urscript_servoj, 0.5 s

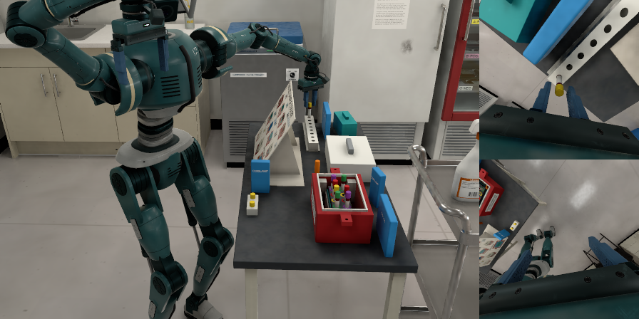R joints -6 132 37 92 -44 109 -153, 345 -335 571, 0 0 -100, 0 -100 0, 110. L joints 88 102 -123 52 -66 63 -82, 137 772 108, 0 0 -100, -43 -90 0, 31. Torso joints 458. Base. Camera 1162 -1008 880, -56 69 -46, 78 62 -2
servoj([-0.1128, 2.3087, 0.6455, 1.6087, -0.7655, 1.9034, -2.6657]) # right
rq_move(0) # right
servoj([1.5351, 1.7783, -2.1542, 0.8995, -1.1533, 1.1067, -1.4236]) # left
rq_move(183) # left
set_torso([0.458])
set_base([0.000, 0.000, 0.0000])

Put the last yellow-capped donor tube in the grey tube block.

rq_move(230) # left
